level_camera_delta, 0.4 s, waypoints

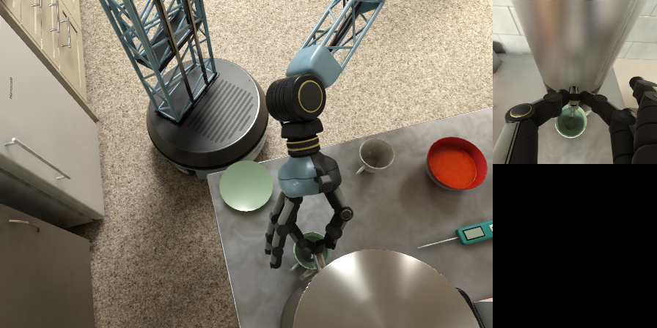R 117 698 126, 18 55 -82, -98 -1 -22, 13, tips 0 -19 175, 30 95 177, 0 17 178, -30 95 176. Camera 1749, -3 92 38, 100 4 0

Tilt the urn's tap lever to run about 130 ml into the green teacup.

R502498489500500500487t500509496i500500500m500484494r500499500
